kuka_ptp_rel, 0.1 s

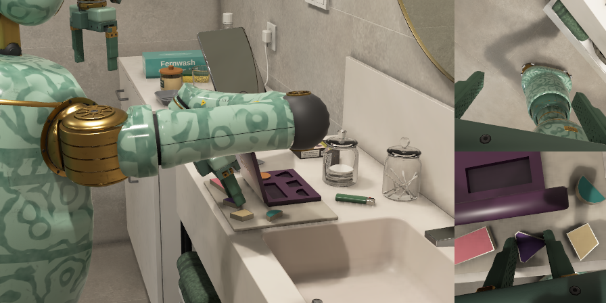R joints 105 37 -100 125 -150 113 78, 472 -160 30, 36 -18 -92, -45 -89 0, 34. L joints 136 50 -97 104 163 -130 103, 452 247 243, 0 0 -100, 0 -100 0, 110. Torso joints 257. Base. Camera -527 -1088 603, 68 65 -33, 69 -73 0

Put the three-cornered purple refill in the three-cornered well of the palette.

R: PTP_REL {A1 0.54, A2 0.01, A3 0.32, A4 0.01, A5 0.52, A6 0.35, A7 -0.36}
R: GRIP(29.8)
